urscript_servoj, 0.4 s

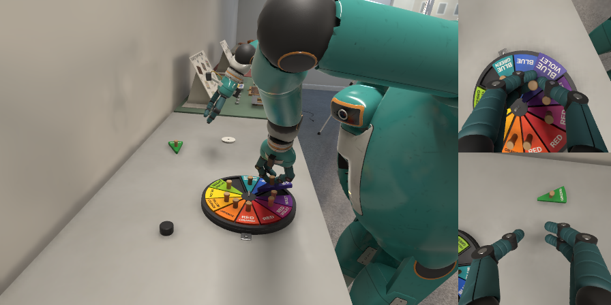R joints 72 78 -69 113 -111 59 -43, 516 -280 148, 46 9 -88, 19 -98 -1, 32, tips 0 -25 145, 12 24 146, -12 24 146. L joints 103 42 -112 124 -112 27 -95, 301 -29 70, -2 -48 -88, -89 41 -21, 3, tips 0 12 145, 12 -4 144, -12 -11 147. Torso joints 487. Base. Camera 377 701 460, 6 -91 -41, -99 -9 5
servoj([1.2551, 1.3672, -1.2127, 1.9685, -1.9286, 1.0336, -0.7518]) # right
rq_move(190) # right
set_thumb([0.000, -0.025, 0.145]) # right
set_index([0.012, 0.024, 0.146]) # right
set_middle([-0.012, 0.024, 0.146]) # right
servoj([1.7943, 0.7271, -1.9468, 2.1643, -1.9555, 0.4689, -1.6562]) # left
rq_move(249) # left
set_thumb([0.000, 0.012, 0.145]) # left
set_index([0.012, -0.004, 0.144]) # left
set_middle([-0.012, -0.011, 0.147]) # left
set_torso([0.487])
set_base([0.000, 0.000, 0.0000])

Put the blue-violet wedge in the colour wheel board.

rq_move(189) # right
servoj([1.7628, 0.7373, -1.9411, 2.1672, -2.0158, 0.4704, -1.6429]) # left
rq_move(255) # left
set_thumb([0.000, 0.007, 0.142]) # left
set_middle([-0.012, -0.002, 0.144]) # left
set_base([0.000, 0.000, -0.0001])
